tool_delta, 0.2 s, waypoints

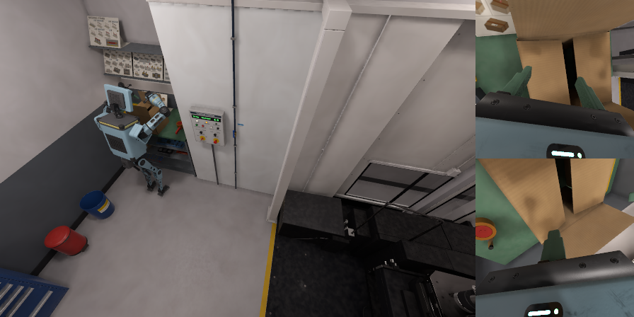R -1075 1317 2077, -28 82 51, -85 -46 27, 0. L -1314 1321 2202, 45 87 22, 76 -24 -61, 83. Base. Camera 2589, 0 75 66, 100 0 0

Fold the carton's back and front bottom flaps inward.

R522501463495497506500 L512505482496499518527 B500500500
